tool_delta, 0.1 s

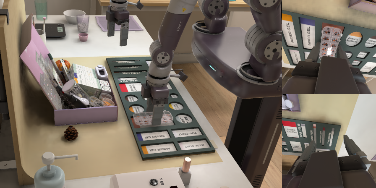R -50 546 1305, 0 100 0, -53 0 85, 94. L 97 640 914, 0 100 0, -24 0 97, 57. Base. Camera 674, 5 52 85, 100 -9 0

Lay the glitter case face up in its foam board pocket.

R500500500 L500500509500500500511 B500500500
